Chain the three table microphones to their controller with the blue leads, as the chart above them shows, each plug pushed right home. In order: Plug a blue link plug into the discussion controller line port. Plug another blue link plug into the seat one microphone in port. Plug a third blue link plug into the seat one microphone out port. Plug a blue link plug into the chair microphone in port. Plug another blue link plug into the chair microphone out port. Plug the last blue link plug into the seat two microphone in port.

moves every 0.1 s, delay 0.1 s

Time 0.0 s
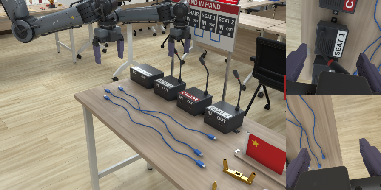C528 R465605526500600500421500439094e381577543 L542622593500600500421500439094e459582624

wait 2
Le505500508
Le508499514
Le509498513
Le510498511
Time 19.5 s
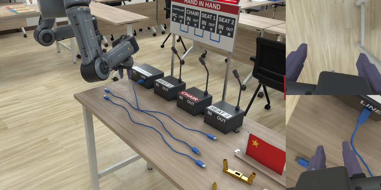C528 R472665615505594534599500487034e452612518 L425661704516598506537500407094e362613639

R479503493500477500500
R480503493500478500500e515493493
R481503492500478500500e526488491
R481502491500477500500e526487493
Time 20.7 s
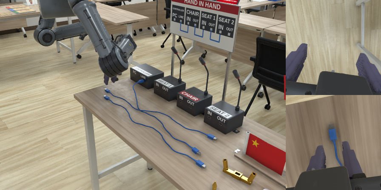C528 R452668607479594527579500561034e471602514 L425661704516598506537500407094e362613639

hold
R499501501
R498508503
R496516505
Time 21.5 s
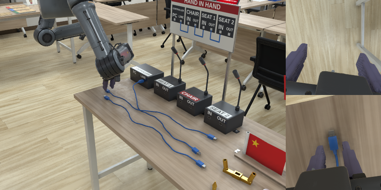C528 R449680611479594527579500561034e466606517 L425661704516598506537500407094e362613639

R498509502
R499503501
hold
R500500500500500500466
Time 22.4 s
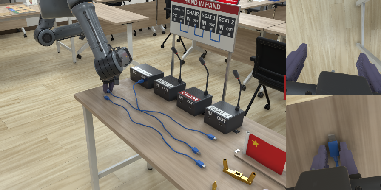C528 R448683611479594527579500561017e465607517 L425661704516598506537500407094e362613639

hold
hold
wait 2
R503493500500505500500
R506486499500510500500
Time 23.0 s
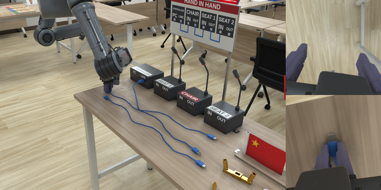C528 R449682611480594528581500558016e465606516 L425661704516598506537500407094e362613639

R510480497500515500500
R515476496500519500500
R520478494500522500500
R524482492500523500500
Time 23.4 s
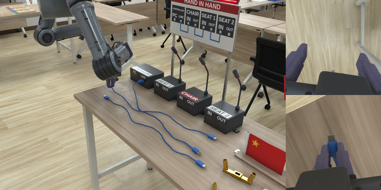C528 R455672610488594532594500534016e464604511 L425661704516598506537500407094e362613639

R528488489500524500500
R532494487500524500500
R534499485500524500500
R536501485500524499500
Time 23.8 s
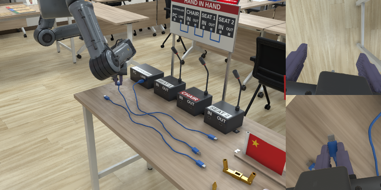C528 R469669604500594534600500498016e463601504 L425661704516598506537500407094e362613639

R536502484500524499500
R536502484500524500500
R536502484500524500500
R536502484500524500500
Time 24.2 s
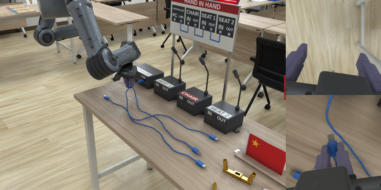C528 R483670598511594532594500466016e462599500 L425661704516598506537500407094e362613639

R535503487500523499500
R535504491500523499500
R533506497500522500500
R530507501500521500500
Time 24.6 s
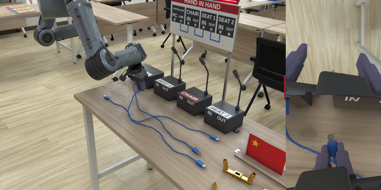C528 R498671593522594526576500435016e461599499 L425661704516598506537500407094e362613639

R523506503500516500500
R514504503500510500500
R507502502500505499500
hold
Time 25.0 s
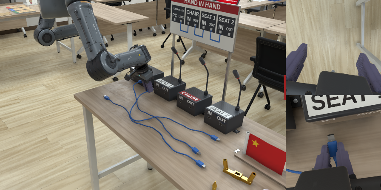C528 R507674595527594521561500421016e461603505 L425661704516598506537500407094e362613639

hold
hold
R505500503500499501500
R510500506
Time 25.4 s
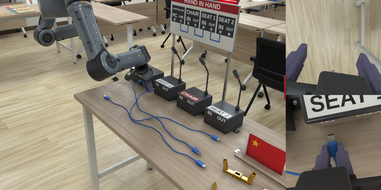C528 R508674595527594521561500421016e461603506 L425661704516598506537500407094e362613639

R512499508
R510500507
R509500507e508501509
R509500507
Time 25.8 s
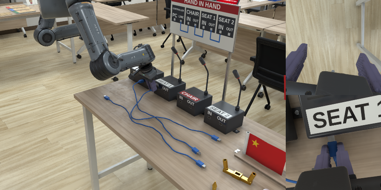C528 R512674598526594521561500421016e463604510 L425661704516598506537500407094e362613639

R511499508
R511499508
R511499508
R507499506
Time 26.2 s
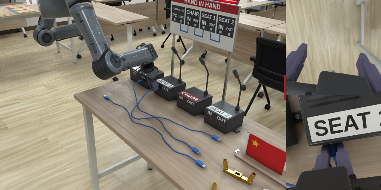C528 R514674600526595520561500421016e465605514 L425662703516598506537500407094e362613639

R503499502
R499499499
R498499499
R498499499
